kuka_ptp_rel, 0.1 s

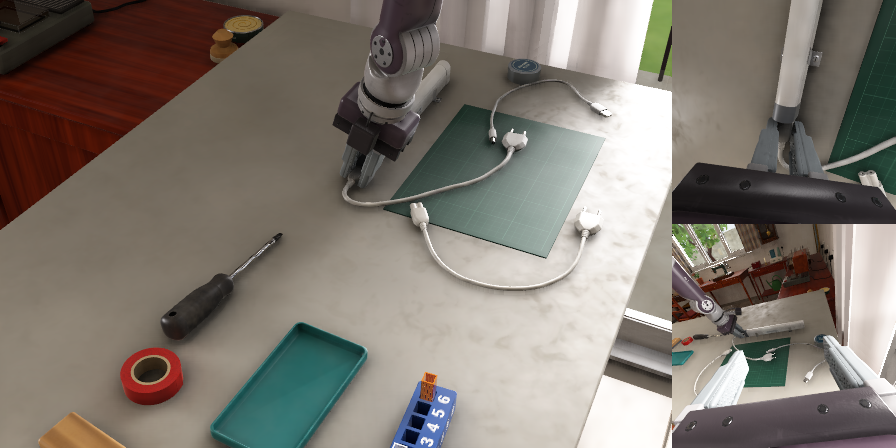R joints -2 9 84 80 -65 -70 -167, 401 14 242, 41 87 -29, 89 -45 -11, 94. L joints 50 58 37 76 158 11 -66, 354 512 20, 25 20 -95, -58 -75 -31, 18. Torso joints 837. Camera -563 688 674, 77 -12 -62, -17 -99 -1

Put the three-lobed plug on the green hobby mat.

R: PTP_REL {A1 0.08, A2 0.29, A3 -0.10, A4 -0.28, A5 -0.13, A6 0.03, A7 0.15}
L: PTP_REL {A1 0.35, A2 0.03, A3 -0.06, A4 0.06, A5 -0.40, A6 0.02, A7 0.04}
L: GRIP(0.0)
